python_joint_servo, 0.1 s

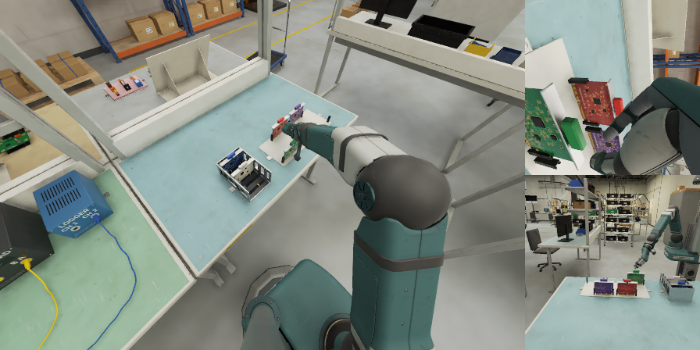R joints -58 37 91 -1 -55, 451 582 146, 64 9 -77, -14 99 0, 8, tips 15 30 125, 16 64 126, 6 43 74. Torso joints 635. Base. Head 52 58. Camera -17 228 716, 33 42 -85, 79 -62 0
arm.servo_j([-1.006, 0.653, 1.596, -0.017, -0.951])
arm.gripper.move(0.008)
arm.move_thumb(0.015, 0.030, 0.125)
arm.move_index(0.016, 0.064, 0.126)
arm.move_middle(0.006, 0.043, 0.074)
torso.move(0.635)
base.move(0.000, 0.000, 0.000)
head.move(0.906, 1.011)

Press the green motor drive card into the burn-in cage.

arm.servo_j([-1.005, 0.653, 1.595, -0.017, -0.952])
arm.gripper.move(0.009)
arm.move_index(0.015, 0.063, 0.126)
arm.move_middle(0.006, 0.043, 0.073)
head.move(0.903, 1.011)
